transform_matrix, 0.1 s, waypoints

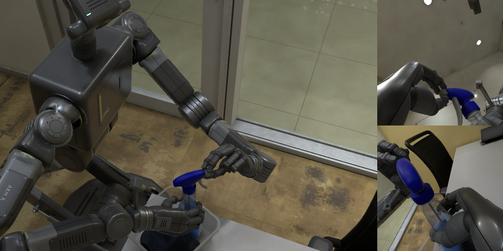R 404 -179 902, 9 84 -53, 100 -10 1, 41, tips 15 21 124, 21 74 125, 4 80 126, -12 81 122, -27 74 109. L 447 -144 1020, -41 -91 11, 12 -17 -98, 11, tips 17 -36 124, 23 -63 126, 6 -61 124, -10 -43 56, -22 -42 51. Camera 646 -774 1939, -25 62 -75, 93 37 0
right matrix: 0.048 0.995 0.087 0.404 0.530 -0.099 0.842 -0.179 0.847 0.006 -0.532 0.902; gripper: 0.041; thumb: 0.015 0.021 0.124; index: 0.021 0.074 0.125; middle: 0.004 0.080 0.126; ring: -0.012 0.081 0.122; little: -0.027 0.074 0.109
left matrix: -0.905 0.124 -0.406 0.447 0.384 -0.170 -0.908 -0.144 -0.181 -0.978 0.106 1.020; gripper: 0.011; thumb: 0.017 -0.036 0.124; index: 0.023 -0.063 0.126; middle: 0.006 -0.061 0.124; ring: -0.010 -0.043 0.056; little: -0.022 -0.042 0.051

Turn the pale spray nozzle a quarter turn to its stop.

right matrix: 0.049 0.995 0.087 0.404 0.530 -0.100 0.842 -0.180 0.847 0.005 -0.532 0.902; gripper: 0.027; thumb: 0.016 0.033 0.122; index: 0.020 0.067 0.124; middle: 0.004 0.076 0.125; ring: -0.012 0.079 0.122; little: -0.027 0.075 0.109
left matrix: -0.900 0.139 -0.413 0.446 0.385 -0.191 -0.903 -0.145 -0.204 -0.972 0.119 1.020; gripper: 0.000; thumb: 0.016 -0.055 0.117; index: 0.022 -0.049 0.121; middle: 0.005 -0.055 0.122; little: -0.021 -0.042 0.050
